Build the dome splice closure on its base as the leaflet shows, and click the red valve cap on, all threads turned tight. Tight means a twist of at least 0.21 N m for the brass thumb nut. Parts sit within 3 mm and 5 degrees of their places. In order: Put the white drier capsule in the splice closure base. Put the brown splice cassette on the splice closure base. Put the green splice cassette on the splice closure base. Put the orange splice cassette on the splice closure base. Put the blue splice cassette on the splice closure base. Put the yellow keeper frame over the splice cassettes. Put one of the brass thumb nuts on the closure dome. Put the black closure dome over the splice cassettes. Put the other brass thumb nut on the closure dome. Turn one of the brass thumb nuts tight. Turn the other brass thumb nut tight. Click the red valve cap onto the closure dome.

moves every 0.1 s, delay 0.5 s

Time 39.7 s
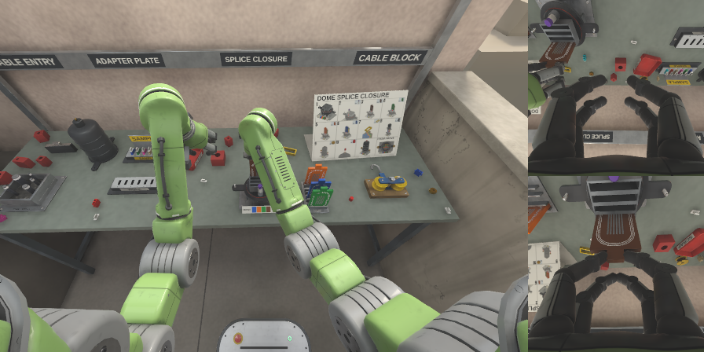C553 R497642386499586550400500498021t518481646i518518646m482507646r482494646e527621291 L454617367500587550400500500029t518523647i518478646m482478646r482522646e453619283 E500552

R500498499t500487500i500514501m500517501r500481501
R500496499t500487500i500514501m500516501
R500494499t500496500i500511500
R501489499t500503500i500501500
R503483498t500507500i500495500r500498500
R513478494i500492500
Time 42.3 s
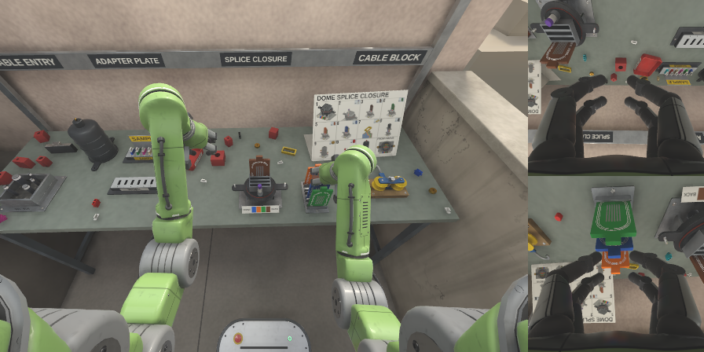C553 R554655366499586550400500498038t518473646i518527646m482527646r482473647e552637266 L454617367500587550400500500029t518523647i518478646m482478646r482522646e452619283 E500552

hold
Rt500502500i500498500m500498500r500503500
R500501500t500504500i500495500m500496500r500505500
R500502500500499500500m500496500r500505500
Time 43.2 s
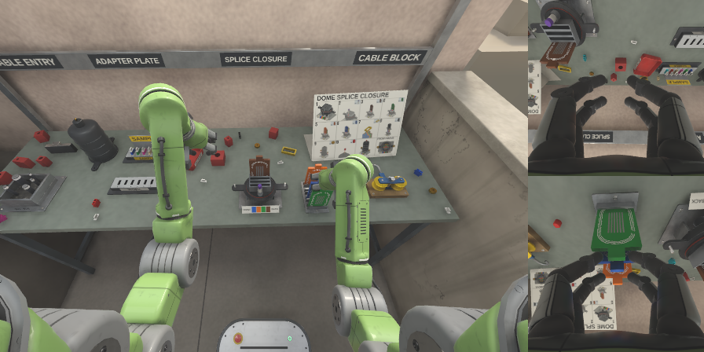C553 R555661366499586550400500498033t518476646i518524646m482525646r482476647e552638264 L454617367500587550400500500029t518523647i518478646m482478646r482522646e453619283 E500552

Rt500499500i500501500m500496500r500505500
Ri500501500m500496500r500505500
Rm500496500r500505500
Rm500496500r500505500
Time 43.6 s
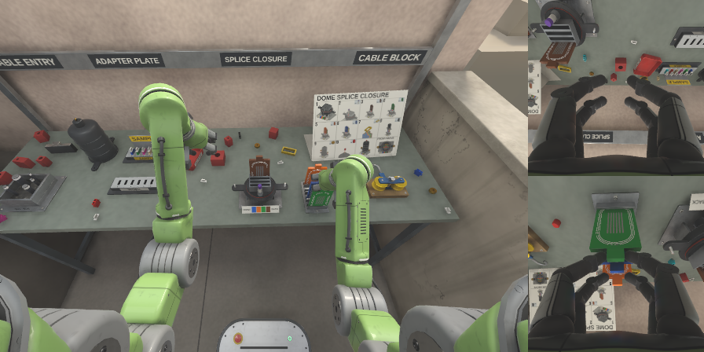C553 R555661366498586550400500497023t518480646i518519647m482520646r482482647e552638264 L454617367500587550400500500029t518523647i518478646m482478646r482522646e453619283 E500552

Rm500496500r500505500
Rm500496500r500505500
Rm500496500r500505500
Rm500496500r500504500
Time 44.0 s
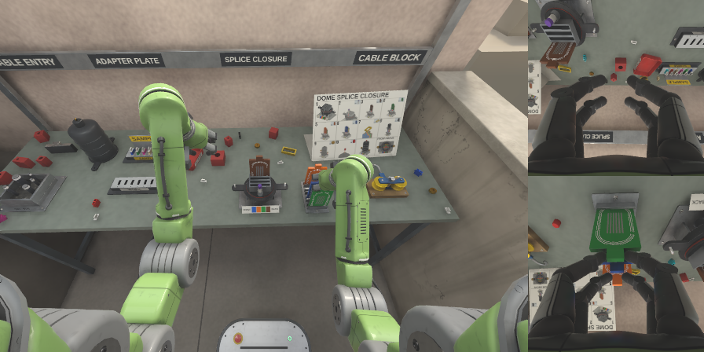C553 R555661366498587550400500497024t518480646i518519647m482516646r482487647e552638264 L454617367500587550400500500029t518523647i518478646m482478646r482522646e453619283 E500552

Rm500495500
Rm500495500
R500499499i500499500m500497500
R500496499t500508498i500488496m500489495r500513494
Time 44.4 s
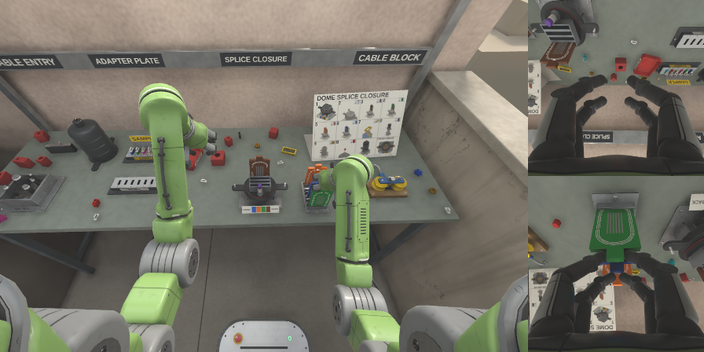C553 R555661366498587550400500497024t518480646i518519647m482511646r482493647e552638264 L454617367500587550400500500029t518523647i518478646m482478646r482522646e453619283 E500552

R500492499t500513496i500481493m500483491r500520490
R499479499i500482493m500483491r500520490
R499466499t500512496i500482493m500482491r500520490
R500457499t500514495i500480492m500480489r500522488
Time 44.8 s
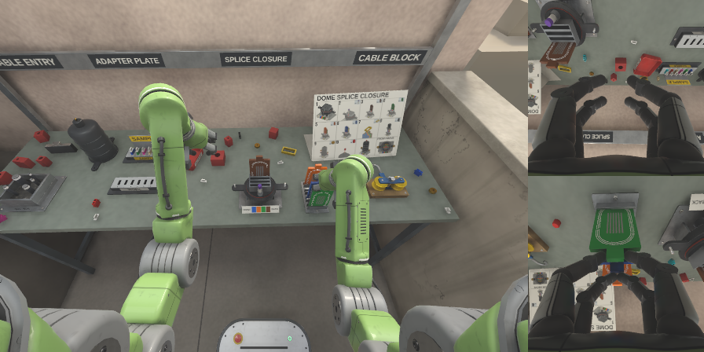C553 R555661366498587550400500497024t518480646i518519647m482508647r482494647e552638264 L454617367500587550400500500029t518523647i518478646m482478646r482522646e453619283 E500552

R500452499t500515493i500478490m500478487r500524486
R500448499t500518492i500474488m500474485r500527483
R497447500t500520491i500471485m500471482r500530480
R486452505t500522490i500468483m500469480r500533478
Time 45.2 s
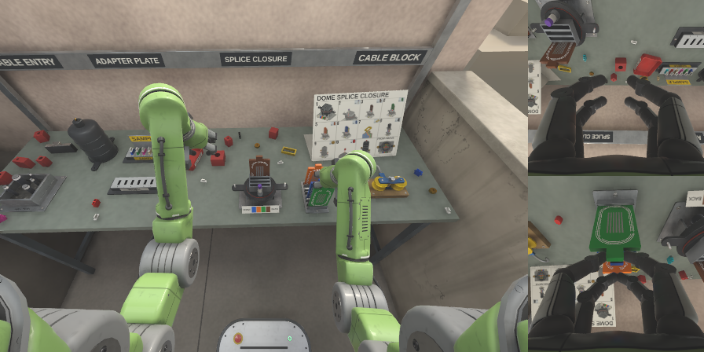C553 R555655366499586550400500497019t518482646i518516646m482507647r482496647e552637265 L454617367500587550400500500029t518523647i518478646m482478646r482522646e453619283 E500552

R472463511t500524488i500465480m500466476r500535474
R459479517m500466477
R451493520
R449501521r500535475
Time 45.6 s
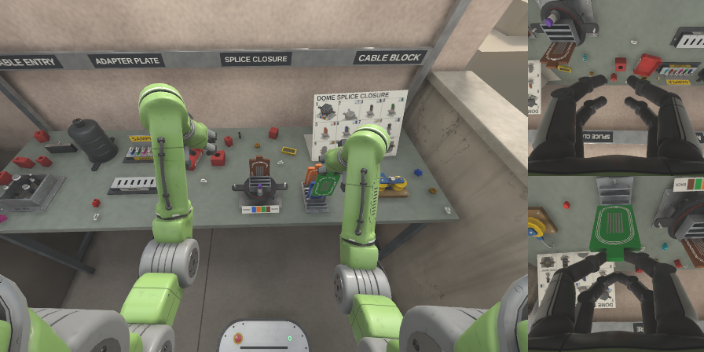C553 R555635366499586550400500497018t518482646i518516646m482507646r482497647e552630273 L454617367500587550400500500029t518523647i518478646m482478646r482522646e453619283 E500552

R449502519
R451501515e477496516 Le500499501
R453501511
R456501506
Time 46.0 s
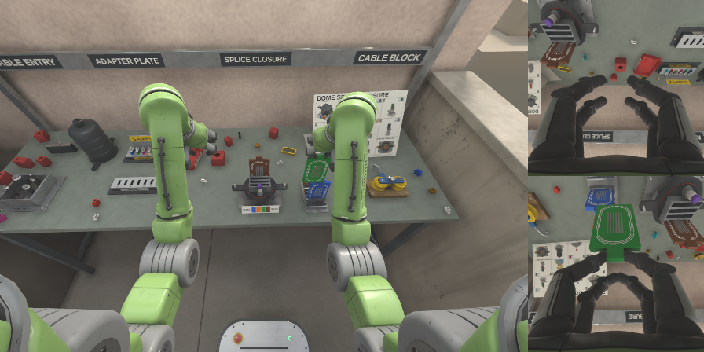C553 R542622372499587550400500497017t518483646i518516646m482506646r482497646e548620282 L454617367499587550400500500029t518523647i518478646m482478646r482522646e453619283 E500552

R458501502
R460501499
R463503499
R473508499
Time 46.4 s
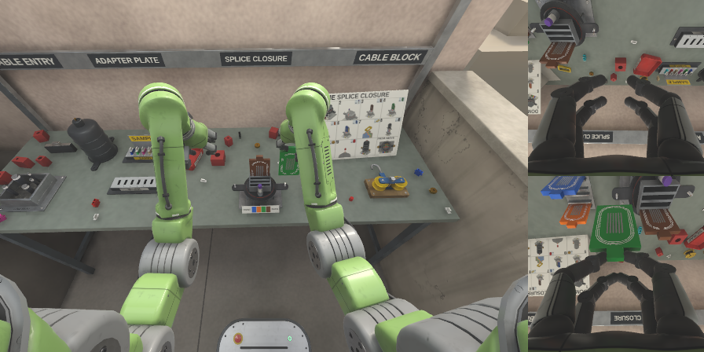C553 R521623379499587550400500497017t518483646i518516646m482506646r482497646e538617289 L454616367499587550400500500029t518523647i518478646m482478646r482522646e453618283 E500552

R486514499
R495514500
R500511500
R502505499
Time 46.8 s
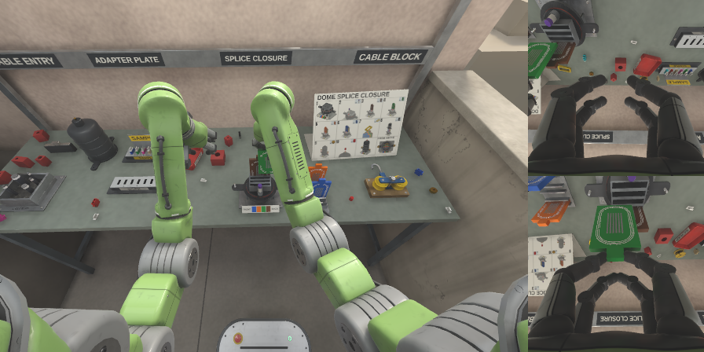C553 R503623381499587550400500497017t518483646i518516646m482506646r482497646e530614291 L454616367500587550400500500029t518523647i518478646m482478646r482522646e453618283 E500552

hold
hold
hold
hold
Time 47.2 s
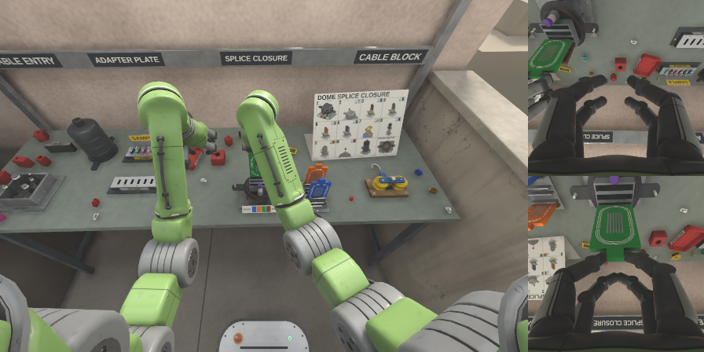C553 R497629381499587550400500497017t518483646i518516646m482506646r482497646e526615291 L454616367500587550400500500029t518523647i518478646m482478646r482522646e453618283 E500552

hold
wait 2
R501500500
R501501501
R501502502
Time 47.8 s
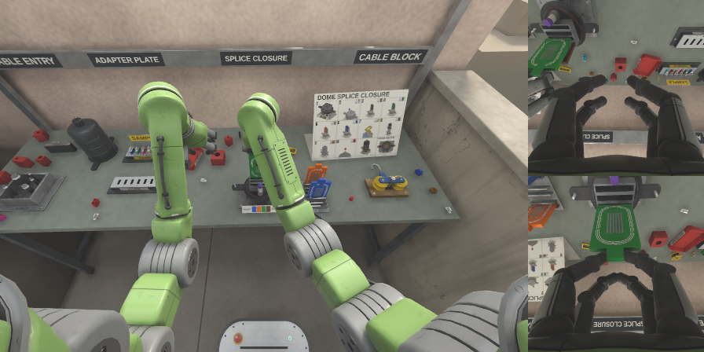C553 R497630381499587550400500497017t518483646i518516646m482506646r482497646e527616290 L454616367500587550400500500029t518523647i518478646m482478646r482522646e453618283 E500552

R500503501
R500504499
R501505498
R501505498
R501504499
R500504499
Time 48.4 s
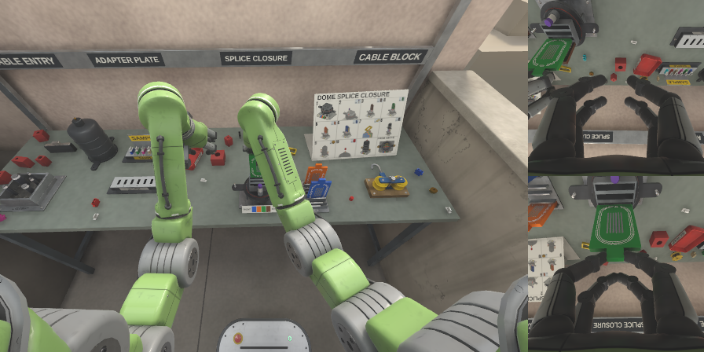C553 R497631382499587550400500497017t518483646i518516646m482506646r482497646e527616291 L454616367500587550400500500029t518523647i518478646m482478646r482522646e453618283 E500552

R501505499
R501505499
R501504499
R500504499
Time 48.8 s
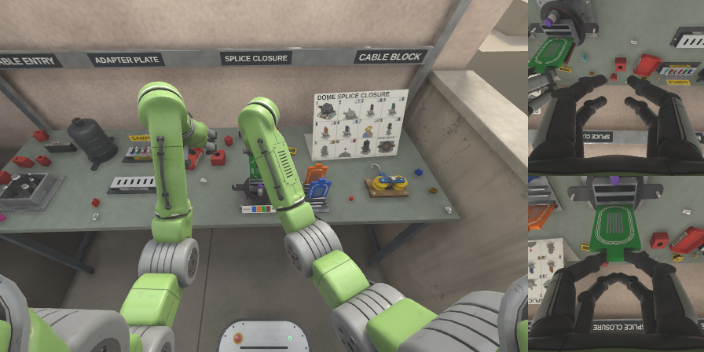C553 R497633382499587550400500497017t518483646i518516646m482506646r482497646e527617290 L454616367500587550400500500029t518523647i518478646m482478646r482522646e453618283 E500552

R500505498
R501505498
R501504499
R501504499
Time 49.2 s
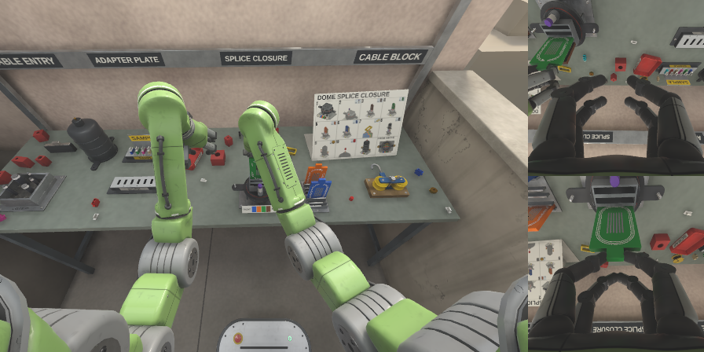C553 R497635382499587550400500497017t518483646i518516646m482506646r482497646e527618289 L454616367500587550400500500029t518523647i518478646m482478646r482522646e453618283 E500552

R501505499
R501505499
R501504499
R501503498
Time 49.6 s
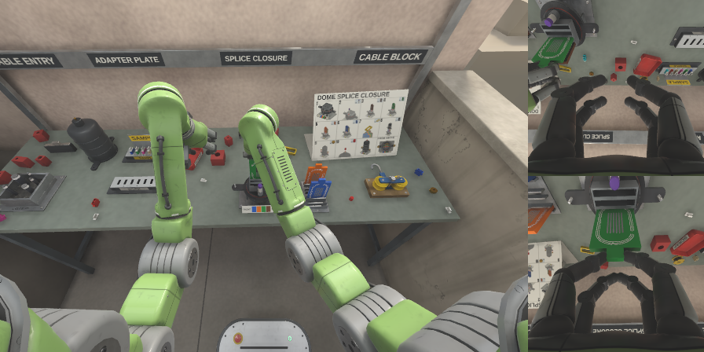C553 R497638382499587550400500497017t518483646i518516646m482506646r482497646e528619289 L454616367500587550400500500029t518523647i518478646m482478646r482522646e453618283 E500552

hold
hold
R500499499
hold
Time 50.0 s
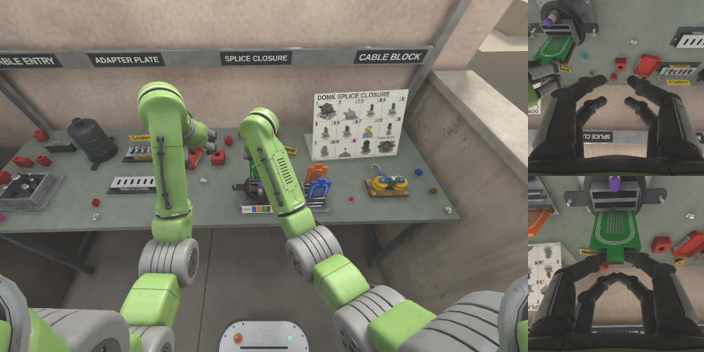C553 R497640382499587550400500497017t518483646i518516646m482506646r482497646e528620288 L454616367500587550400500500029t518523647i518478646m482478646r482522646e453618283 E500552

Rt500513495i500481492m500481490r500519489
R501500499t500499500i500499500m500499500r500501500
Ri500501500m500501500r500499500
R501499499t500499500i500501500m500501500r500499500
Rt500499499i500501499m500501499r500499499
Rt500498499i500502499m500502499r500498499
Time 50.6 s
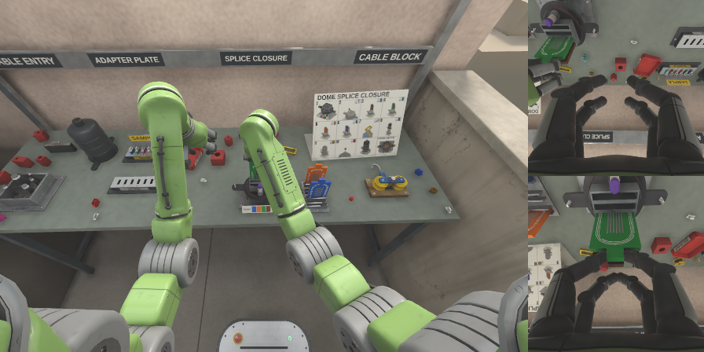C553 R497641382499587550400500497018t518483646i518516646m482507646r482497646e528621288 L454616367500587550400500500029t518523647i518478646m482478646r482522646e453618283 E500552

R501498499t500490500i500509500m500512500r500488499
Rt500488501i500512500m500517500r500481500
R500496499t500492501i500508500r500481500
R500495499t500498500i500502500m500509500
R500491498t500503500r500494500
R501487498
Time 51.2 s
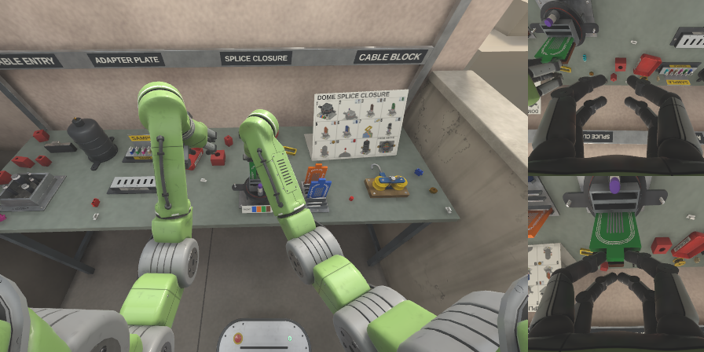C553 R497641382499587550400500497024t518480645i518519646m482509646r482494647e528620288 L454616367500587550400500500029t518523647i518478646m482478646r482522646e453618283 E500552

R508482500m500501500
R519478503
R532479505
R542483506
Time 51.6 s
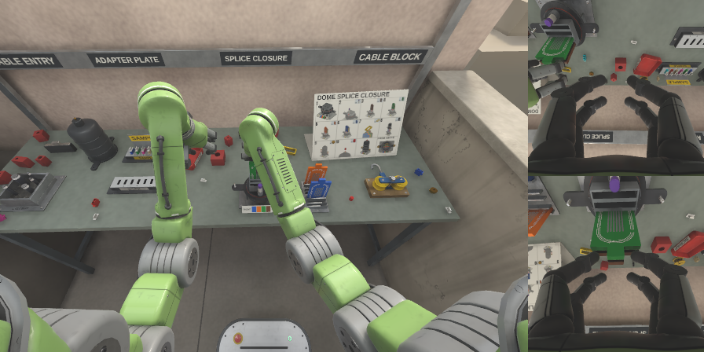C553 R497640382499586550400500497043t518469646i518529646m482525646r482475646e528620288 L454616367500587550400500500029t518523647i518478646m482478646r482522646e453618283 E500552

R548490507
R550494507
R550498507
R550500507
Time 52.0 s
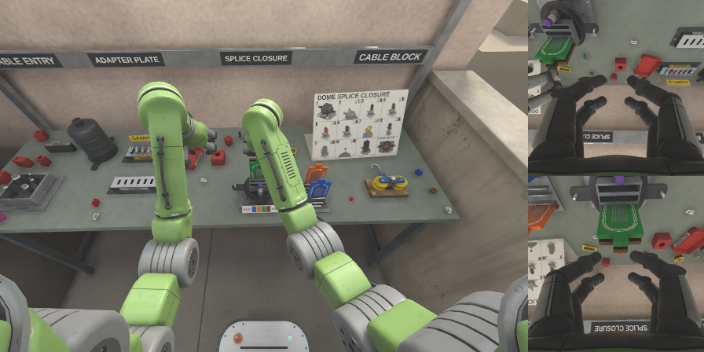C553 R501633383499586550400500497039t518472646i518528646m482527646r482474646e529617290 L454616367500587550400500500029t518523647i518478646m482478646r482522646e453618283 E500552

R547507507
R541519506
R535531505
R531537505
